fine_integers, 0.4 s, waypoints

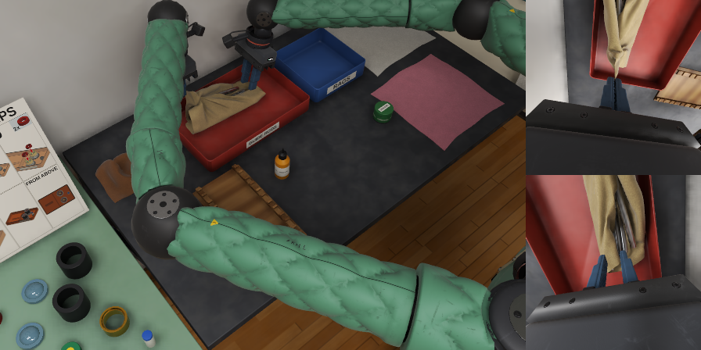R 959 53 64, 0 26 -97, 100 0 0, 24. L 973 252 143, 0 0 -100, -100 0 0, 1. Base. Camera 106 683 1091, 46 -37 -81, -62 -78 0
95945,5302,6376,-20803,-20784,-2725,2385,97295,25179,14322,22258,-22156,-4,127,0,0,0

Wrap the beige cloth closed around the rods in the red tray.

95961,5374,5919,-20818,-20815,-2790,2385,97297,25194,14391,22259,-22153,2,313,6,0,1
